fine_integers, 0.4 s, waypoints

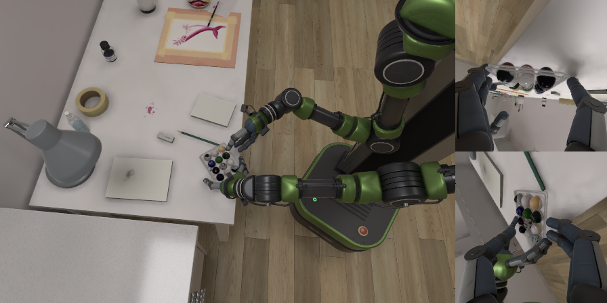R 359 -499 62, 73 -25 -64, -61 20 -77, 49, tips 0 -34 146, 12 32 146, -12 32 146. L 443 -483 21, -35 -60 -72, 90 -44 -7, 123, tips 0 69 146, 12 -69 146, -12 -73 147. Camera 708 -269 982, -32 -24 -92, -59 81 -1
35918,-49901,6223,-14456,20060,-9400,4921,0,-3402,14569,1151,3220,14616,-1152,3238,14605,44302,-48288,2137,22129,14283,-9464,12325,0,6945,14554,1152,-6888,14603,-1151,-7293,14682

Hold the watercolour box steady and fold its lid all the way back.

35916,-49898,6227,-14456,20060,-9401,4973,0,-3453,14488,1152,3258,14621,-1151,3276,14611,44296,-48294,2332,22130,14281,-9462,11432,0,5940,14556,1152,-6125,14680,-1152,-7279,14587
